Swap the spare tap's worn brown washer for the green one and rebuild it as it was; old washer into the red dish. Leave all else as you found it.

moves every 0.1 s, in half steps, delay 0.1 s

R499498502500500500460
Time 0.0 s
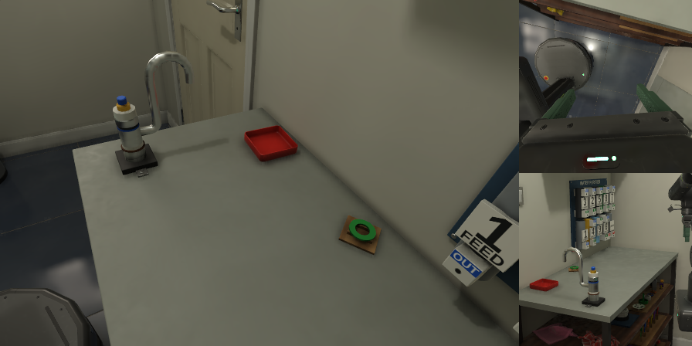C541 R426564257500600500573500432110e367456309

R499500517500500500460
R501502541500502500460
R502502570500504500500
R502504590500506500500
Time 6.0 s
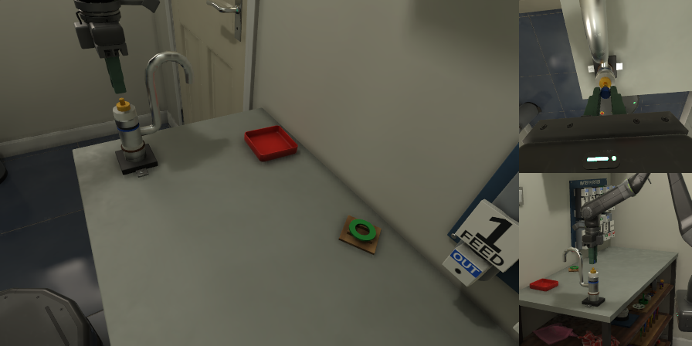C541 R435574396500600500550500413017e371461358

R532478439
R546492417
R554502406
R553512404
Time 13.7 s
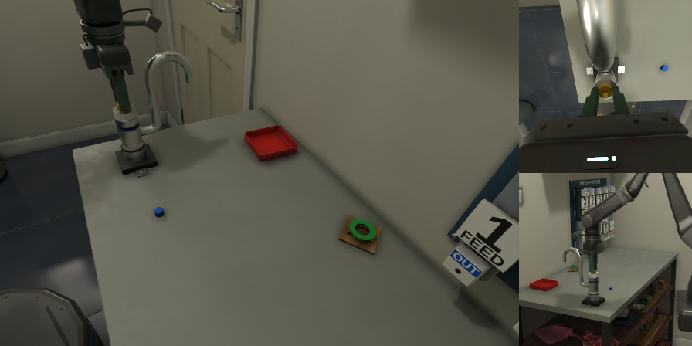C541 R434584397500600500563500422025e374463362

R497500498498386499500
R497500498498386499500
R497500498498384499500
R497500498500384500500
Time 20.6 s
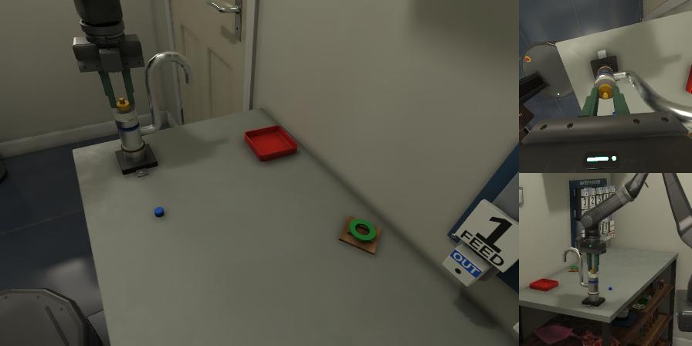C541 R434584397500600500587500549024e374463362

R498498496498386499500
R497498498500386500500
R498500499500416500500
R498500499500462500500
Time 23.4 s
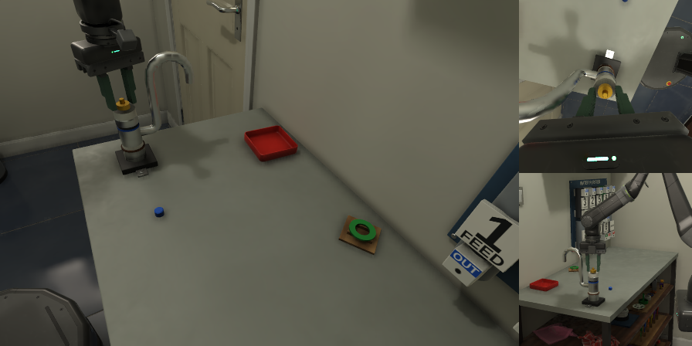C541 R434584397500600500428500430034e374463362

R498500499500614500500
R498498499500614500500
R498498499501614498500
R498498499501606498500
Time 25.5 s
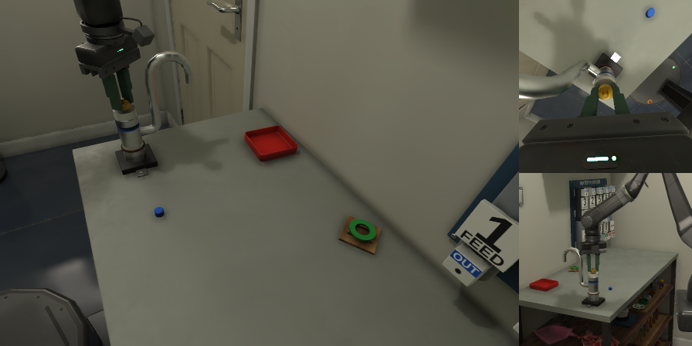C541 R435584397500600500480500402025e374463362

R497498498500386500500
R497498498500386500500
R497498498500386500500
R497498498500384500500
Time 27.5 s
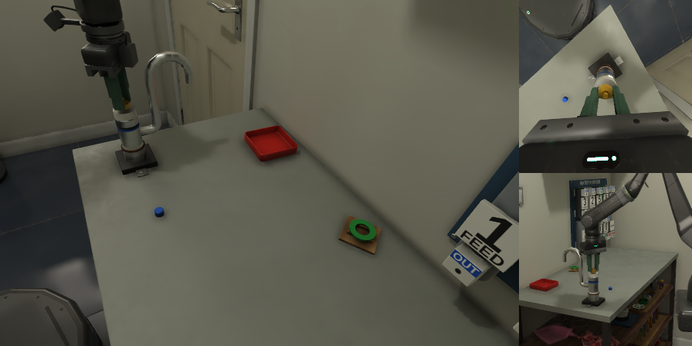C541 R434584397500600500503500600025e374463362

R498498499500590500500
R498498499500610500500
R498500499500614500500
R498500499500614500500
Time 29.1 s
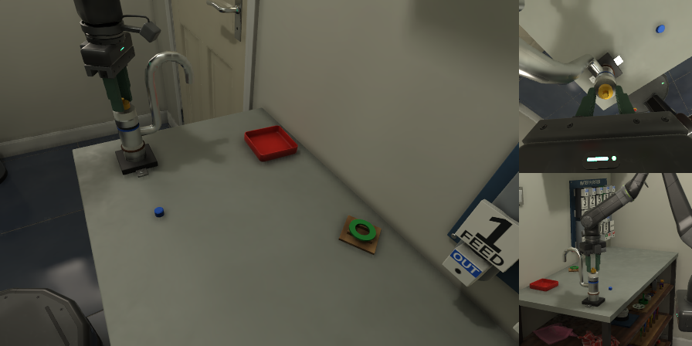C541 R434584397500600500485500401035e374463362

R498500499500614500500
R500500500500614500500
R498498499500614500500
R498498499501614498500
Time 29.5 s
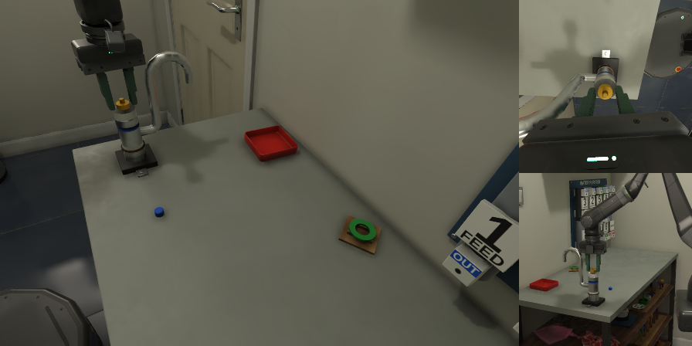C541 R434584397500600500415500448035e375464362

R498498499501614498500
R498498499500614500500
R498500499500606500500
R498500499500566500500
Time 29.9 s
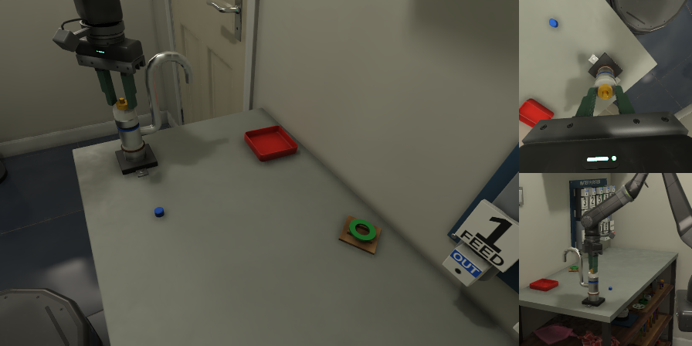C541 R434584397500600500405500530035e375464362

R498498499500524500500
hold
hold
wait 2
R497498498
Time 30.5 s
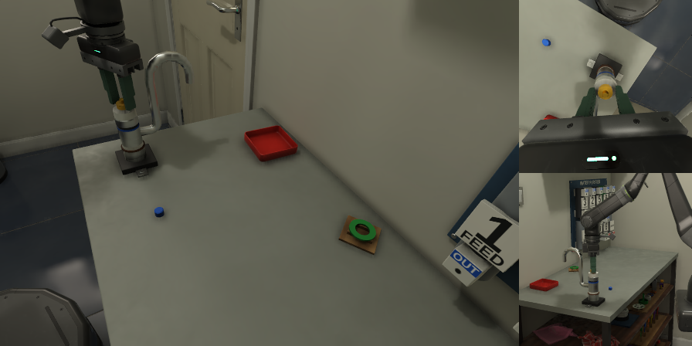C541 R434584397500600500412500548035e375464362

hold
hold
hold
R498500499501500498465
R498500499501492498500
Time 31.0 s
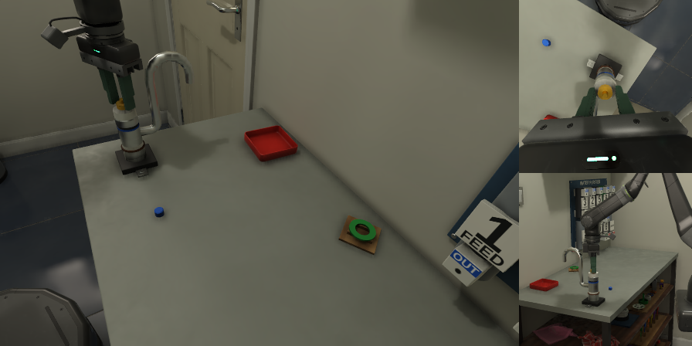C541 R434584397500600500412500548035e374463362

R498498499500452500500
R498498499500410500500
R496498499500390500500
R496498499500386500500
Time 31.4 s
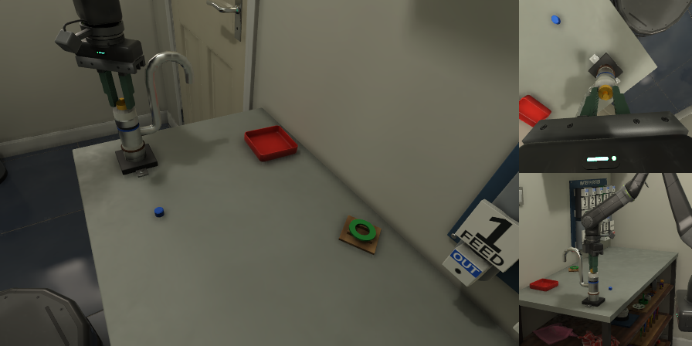C541 R434584396501600500400501505025e374463362

R496498499500384500500
R496498499499384502500
R496498499499386502500
R496498499500386500500
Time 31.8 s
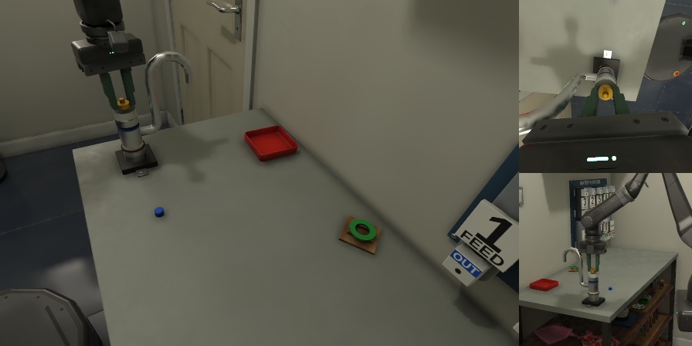C541 R435584396500600500432500426025e374463362

R494498498500386500500
R494498498499386502500
R494498498499386502500
R494498498499386502500
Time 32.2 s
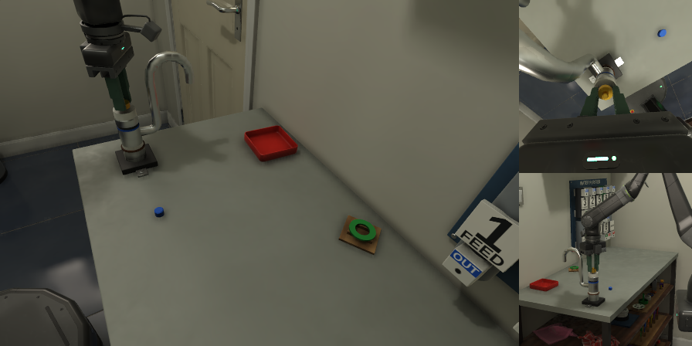C541 R435584397501600500512500401025e374463362

R494498498499384502500
R495498496497384500500
R495498496497386500500
R495498496500386500500
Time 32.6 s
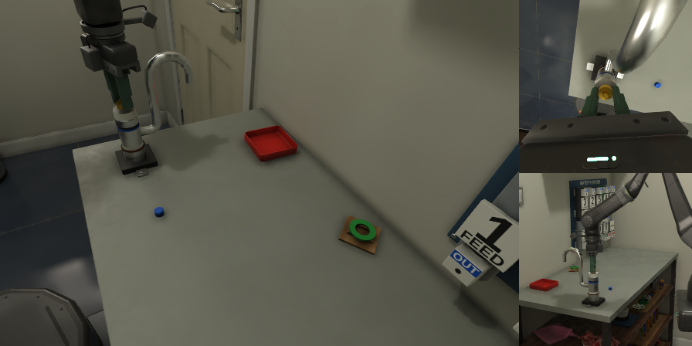C541 R435584397500600500584500445025e374463362

R495498496500386500500
R495498496497386500500
R495496496498386499500
R495496496500386500500
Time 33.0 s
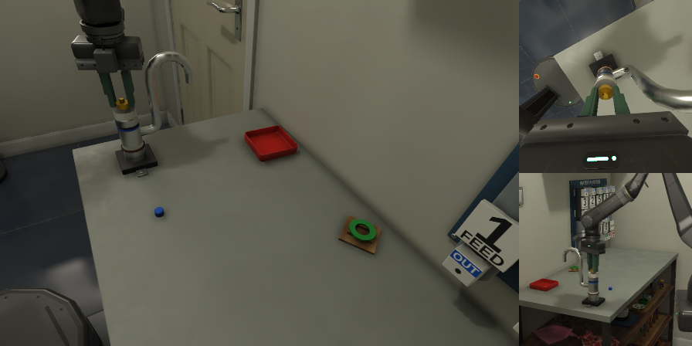C541 R434584397500600500596500528025e374463362

R498496496500386500500
R498498496497386500500
R498496496498386499500
R497496498500392500500
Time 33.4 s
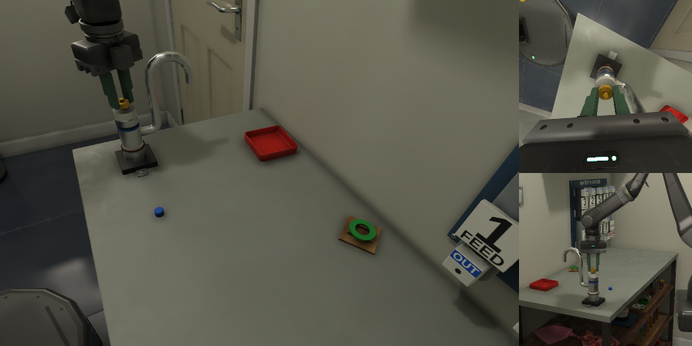C541 R434583397500600500541500591025e374463361

R497496498500432500500
hold
hold
hold
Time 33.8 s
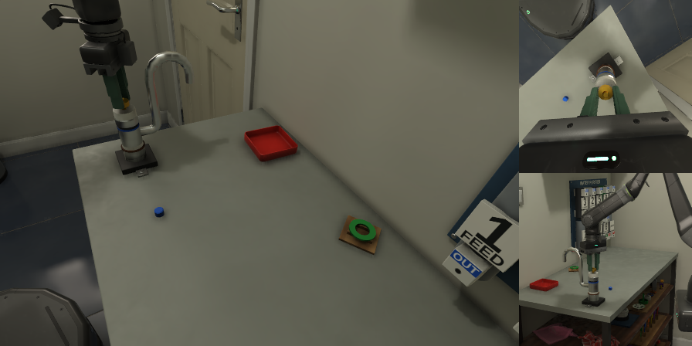C541 R434583397500600500502500600025e374463361

R498474499500512500506
R501448496499526502500
R511440486500540500500
R523450473500550500500
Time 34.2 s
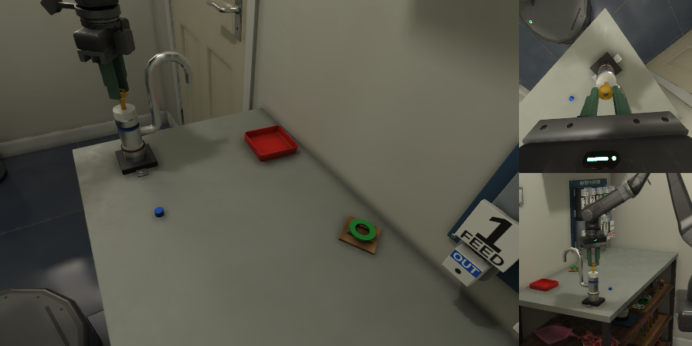C541 R434576396500600500515500599025e372461359

R543470453500560500500
R561488436500568500500
R571498426500568500500
R574500423500566500500
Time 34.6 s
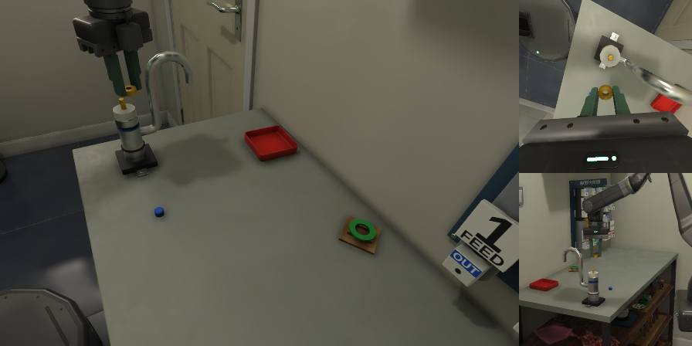C541 R445571385500600500558500581025e374461354

R572500422498566499500
R572500422498566499500
R572504422498570499500
R571514423500578500500
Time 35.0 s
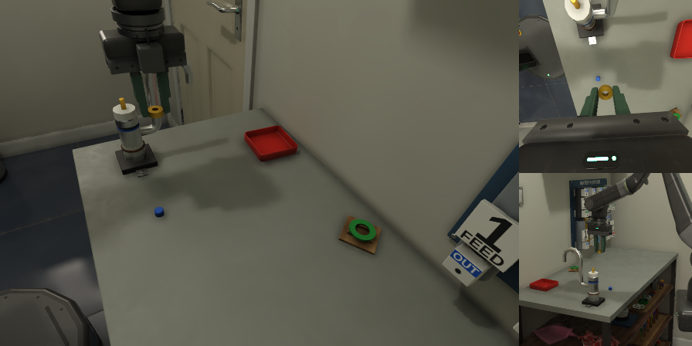C541 R462571368500600500590500543025e384464349

R566530430500584500500
R558546436498588499500
R547568448498582499500
R535584461500576497500
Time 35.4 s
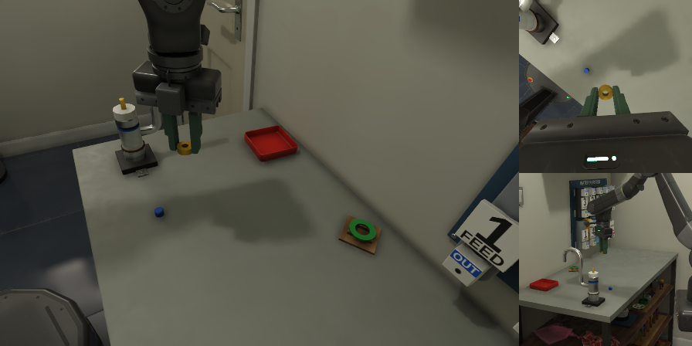C541 R476579353499600500598501480025e397470345

R522596474500570497500
R511600486500566500500
R502602494500562500500
R498598499498558499500
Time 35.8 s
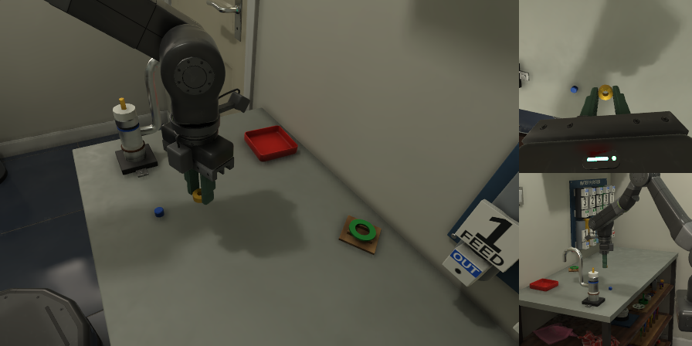C541 R481601348499600500575501434025e410481345

R497580500500546497500
R497560500501532498500
R497540500500518500500
R497526500
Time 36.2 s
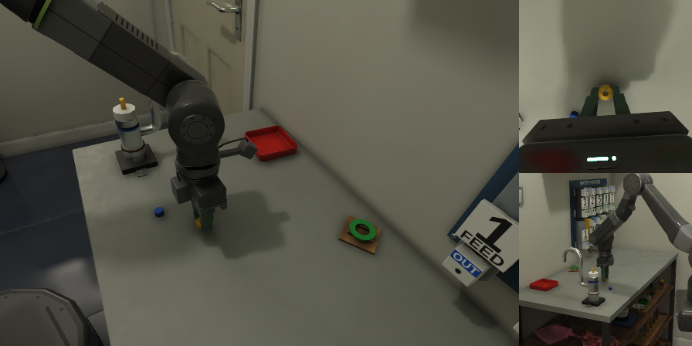C541 R481618348500600500551500414025e418490347

R497512500
hold
hold
R497500500500500500531
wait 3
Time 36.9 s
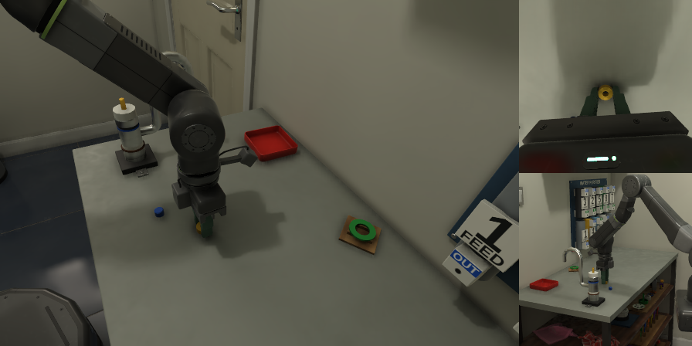C541 R481621348500600500550500413025e420492348

hold
hold
R498496499
hold
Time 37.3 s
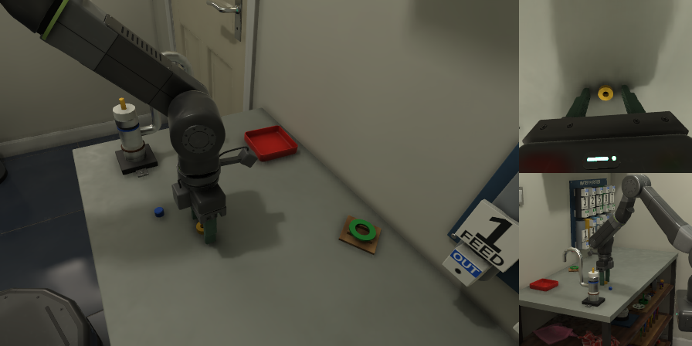C541 R481621348500600500550500413056e420493348

R498484499
R497462500
R497436500
R497414500
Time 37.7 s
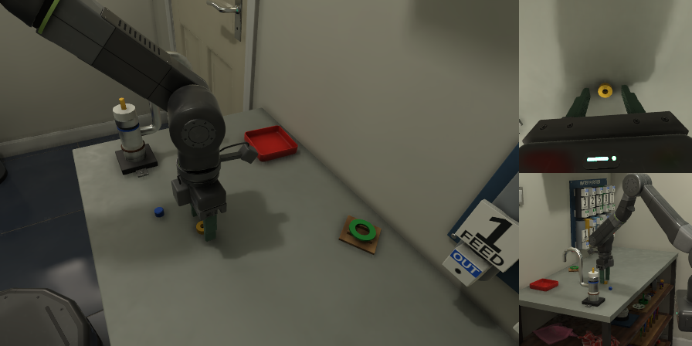C541 R481617348500600500550500413056e418490348

R496400502
R492396507
R482398517
R471404528
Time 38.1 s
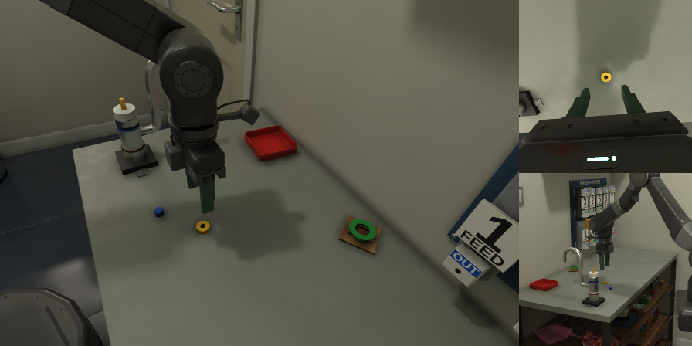C541 R481597348500600500550500413056e408480345

R459418541
R447434553
R437452563
R430468570
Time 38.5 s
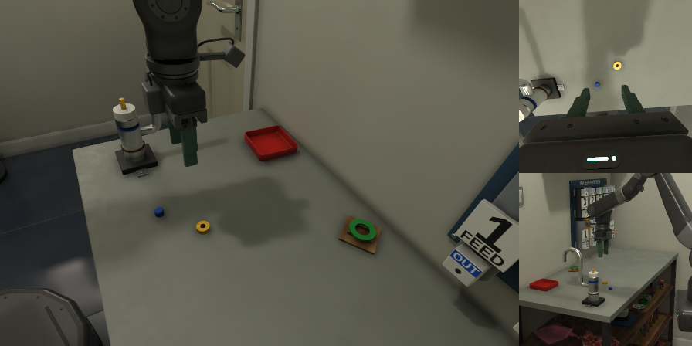C541 R472579357500600500550500413056e395470347

R427482573
R426492574
R426498574
R427498573
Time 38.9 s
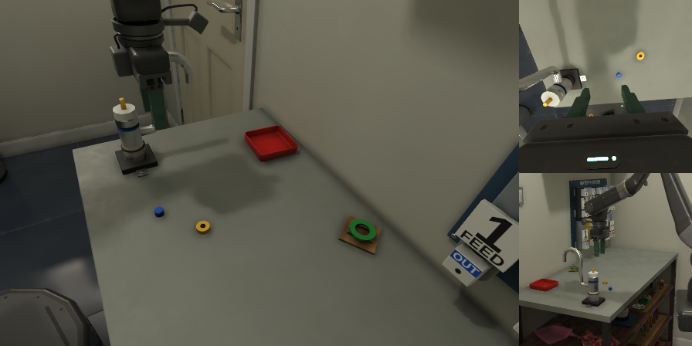C541 R457574373500600499550499413056e383464351

R427498573
R427500573
R436510564
R451528548
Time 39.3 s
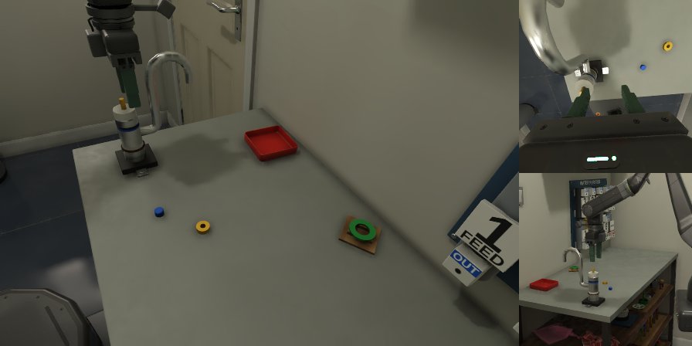C541 R441575389500600499550499413056e374461356

R468544529
R486554512
R496552502
R500540497
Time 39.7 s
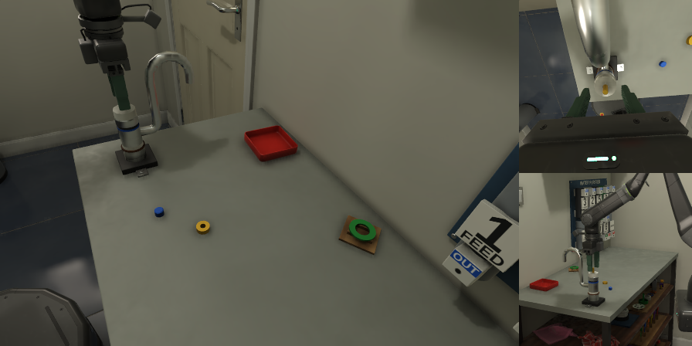C541 R434583397500600499550499413056e374463362

R500522497
hold
hold
hold
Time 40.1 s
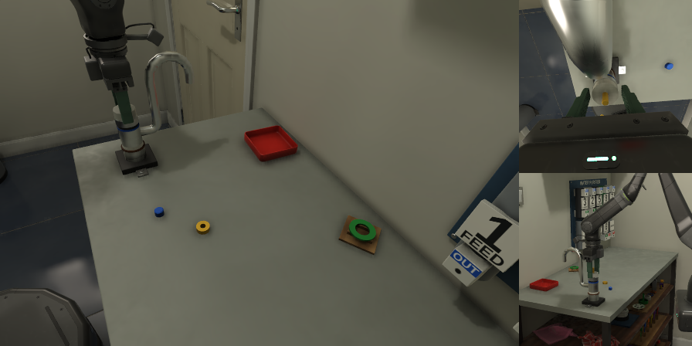C541 R434589396500600500550500413056e377465364

R498498499500500500484
hold
hold
hold
hold
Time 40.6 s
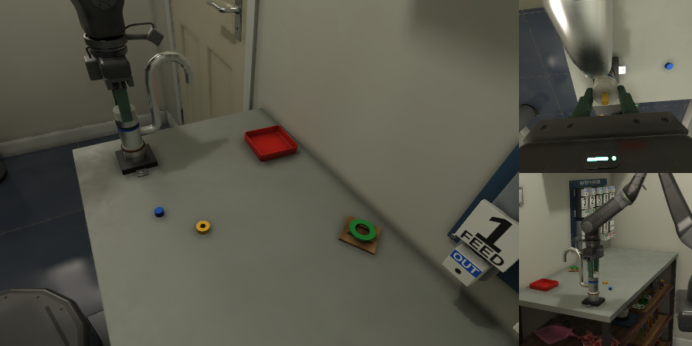C541 R434589396500600500550500413043e377465364

hold
R498486499501500498496
R498460499
R500436497
R502424497
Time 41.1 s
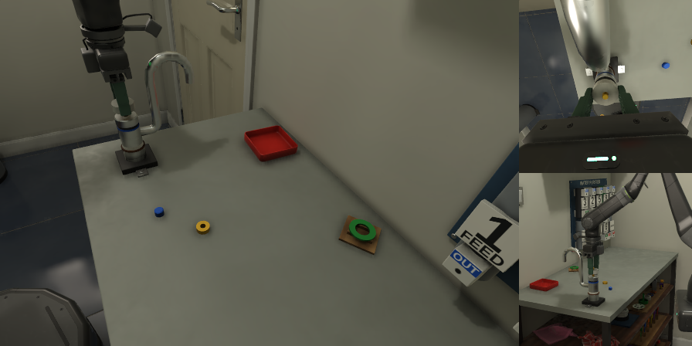C541 R434584396500600500550500413043e375464362

R518430486
R540452470
R563474457
R578490446
